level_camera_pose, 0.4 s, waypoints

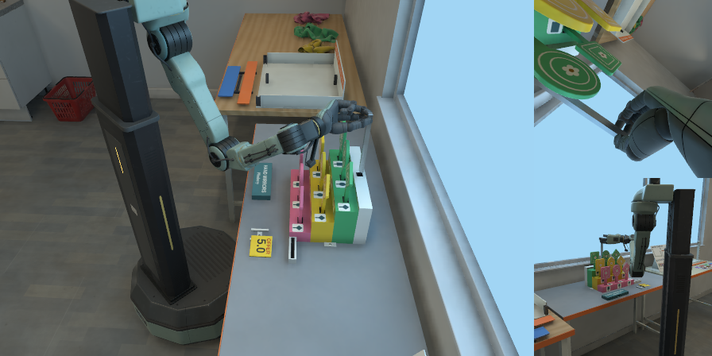R 295 618 1054, 100 -2 0, 0 -2 100, 8, tips 20 46 146, 31 73 149, 8 74 149, -13 52 67. Base. Camera 994, 0 63 78, 100 1 0
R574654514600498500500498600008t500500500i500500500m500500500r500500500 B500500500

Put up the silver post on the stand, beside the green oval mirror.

R574656514600498500500498600000t501523491i498488496m499487495
